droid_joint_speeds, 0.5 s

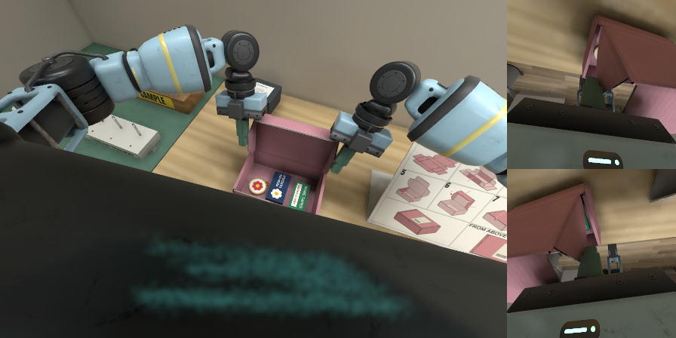R joints 82 28 -75 91 95 -97 68, 421 -101 177, -34 17 -92, -14 -98 -13, 0. L joints 87 31 -81 86 98 -97 53, 440 140 176, -35 -12 -93, -2 -99 13, 0. Torso joints 501. Base. Head 16 58. Camera 102 19 611, 51 14 -85, 27 -96 0

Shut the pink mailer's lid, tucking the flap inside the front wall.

[-0.02, -0.15, 0.02, -0.53, 0.24, -0.23, -0.27, 0.99, -0.01, -0.26, -0.02, -0.64, 0.19, -0.30, -0.27, 1.00, 0.000, 0.000, 0.000, 0.000, 0.00, 0.00]
